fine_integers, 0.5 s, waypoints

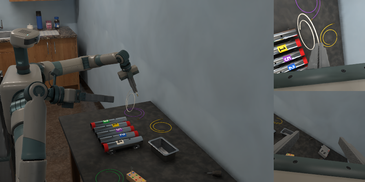R 393 -428 575, 92 25 -29, 35 -86 37, 128. L 696 289 279, 35 3 -94, 93 8 35, 1. Base. Camera 270 -1503 1085, 22 89 -40, 97 -23 2
39344,-42817,57514,23346,7987,18223,12800,69636,28928,27923,19449,21225,3831,122,0,0,0

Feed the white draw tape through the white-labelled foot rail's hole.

39345,-42852,57493,23330,7993,18227,12800,67863,23457,28774,23710,16834,4010,34,-1,2,-3
